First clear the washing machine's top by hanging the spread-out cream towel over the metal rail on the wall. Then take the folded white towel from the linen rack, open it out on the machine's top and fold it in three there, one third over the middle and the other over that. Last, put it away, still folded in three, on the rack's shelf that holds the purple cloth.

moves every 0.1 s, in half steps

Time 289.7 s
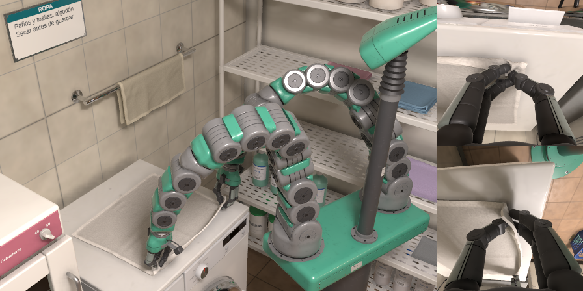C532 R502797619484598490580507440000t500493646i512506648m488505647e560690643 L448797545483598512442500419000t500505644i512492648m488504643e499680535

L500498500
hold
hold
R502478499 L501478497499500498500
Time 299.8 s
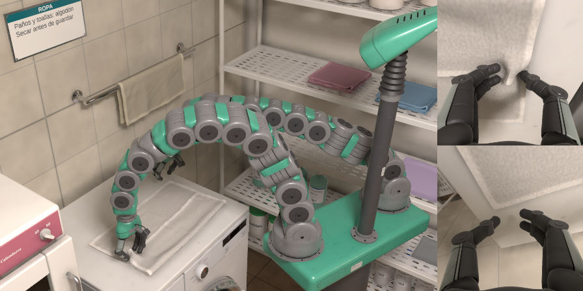C532 R446791657473595515428491431033t500474645i512524646m488524646e525712637 L427800559500600500442500419032t500525646i512476646m488476647e471685559

Lt500494500i500504500m500505500
hold
Lt500494500i500504500m500505500
Lt500494500i500505500m500505500
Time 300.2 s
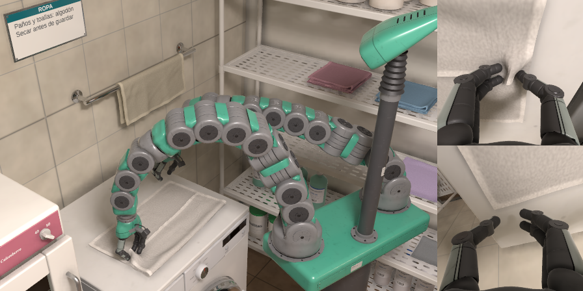C532 R446791657473595515428491431033t500474645i512524646m488524646e526712637 L427800559500600500442500419022t500519646i512479646m488480647e471685559

Lt500494500m500506500
Lt500494500i500505500m500506500
Lt500494500i500505500m500506500
Lt500494500i500505500m500506500
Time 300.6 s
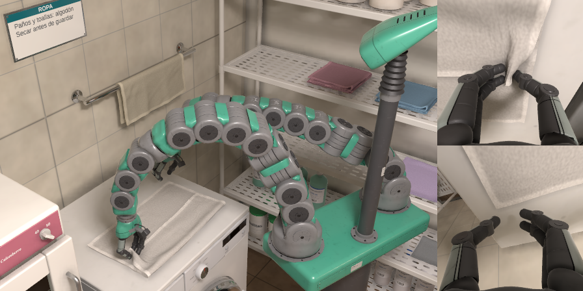C532 R446791657473595515428491431033t500474645i512524646m488524646e526712637 L427800559500600500442500419009t500511646i512485646m488486647e471685559

Lt500494500i500505500m500506500
Lt500494500i500505500m500507499
Lt500494499i500505500m500507499
Lt500493499i500505500m500507499
Lt500498499i500506500m500503499
